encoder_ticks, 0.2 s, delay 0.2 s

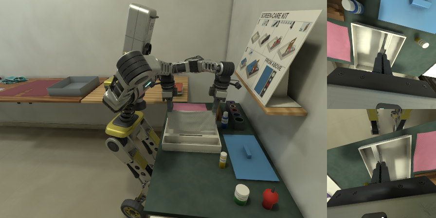R joints 136 28 -106 133 -56 70 82, 257 -67 194, 4 1 -100, -20 98 0, 2. L joints 100 3 -85 62 -76 102 -107, 476 -21 195, -14 -3 -99, 21 -98 0, 2. Torso joints 343. Base. Camera 499 -783 619, -32 81 -49, 94 33 -6
3591,2369,843,3557,1406,2848,2978,2,3188,2084,1081,2749,1187,3212,828,2,343,0,0,2048

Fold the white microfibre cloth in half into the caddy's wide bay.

3591,2368,843,3556,1406,2848,2978,3,3188,2084,1081,2749,1187,3212,827,3,343,0,0,2048
